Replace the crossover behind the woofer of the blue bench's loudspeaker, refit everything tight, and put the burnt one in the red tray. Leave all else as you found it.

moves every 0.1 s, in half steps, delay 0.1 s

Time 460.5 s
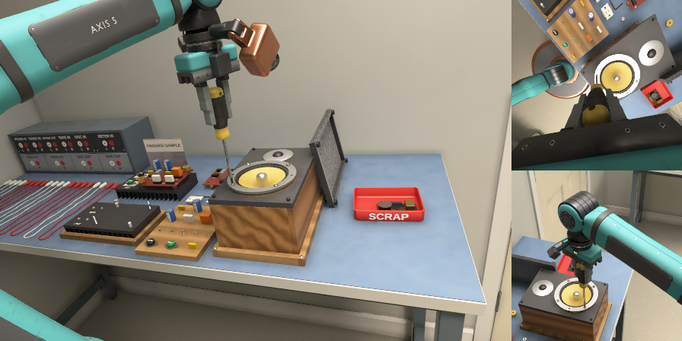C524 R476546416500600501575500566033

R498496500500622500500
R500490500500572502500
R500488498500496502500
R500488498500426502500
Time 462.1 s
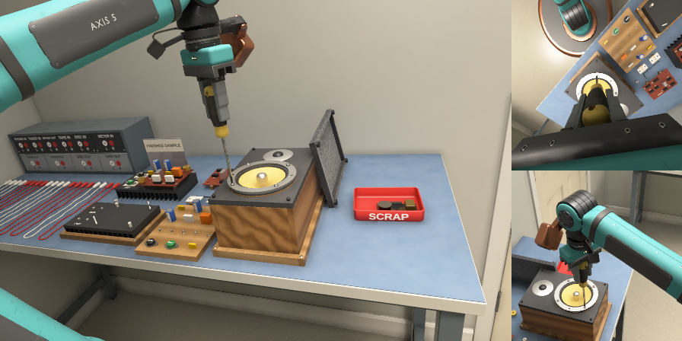C524 R476545416500600499431501572033

R500498498500338502500
R500498498500340500500
R500498498500340500500
R500498498500340500500
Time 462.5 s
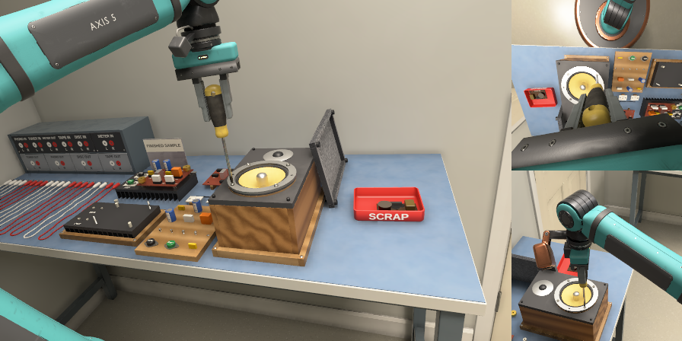C524 R476545416501600499400501498033

R500498498500338502500
R500498498500338502500
R500498498500338502500
R500496500500338500500
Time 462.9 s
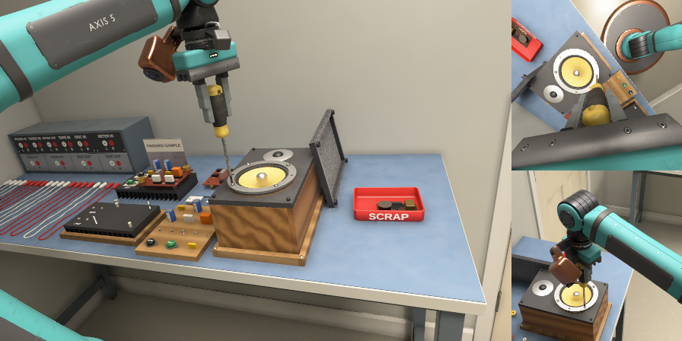C524 R476545416500600500434500425033

R500498500500342500500
R500502500500376500500
R500510498500422500500
R500510498
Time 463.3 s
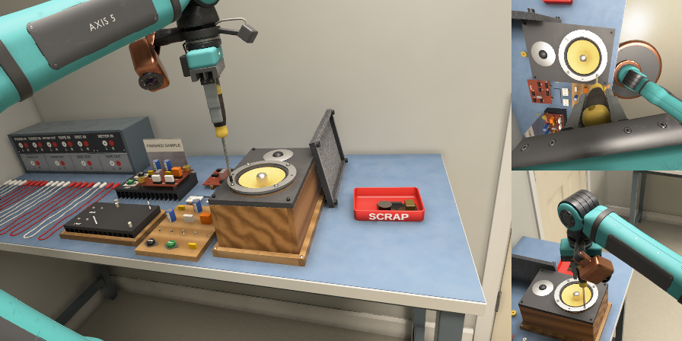C524 R476545416500600501508501400033

R500508498
R498504498500494500500
hold
hold
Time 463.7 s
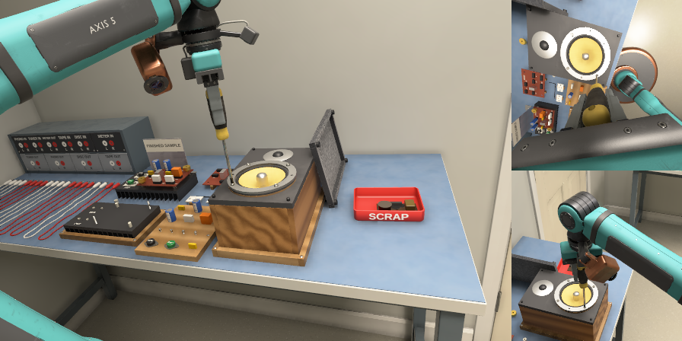C524 R476546416501600501514500401033

hold
R500502498500546500500
R500502498500590500500
R500502498500630500500
